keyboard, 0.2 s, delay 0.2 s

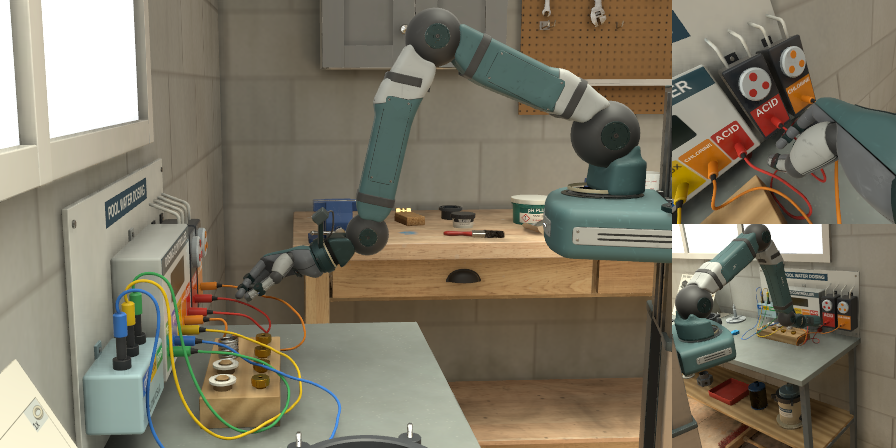R -157 356 1372, -65 49 -58, -63 8 77, 4, tips 15 33 124, 15 60 126, 6 43 74. Base. Camera 463, 0 17 99, 100 0 0

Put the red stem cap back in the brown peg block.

> a11 f10 s4 k1 e1 l1
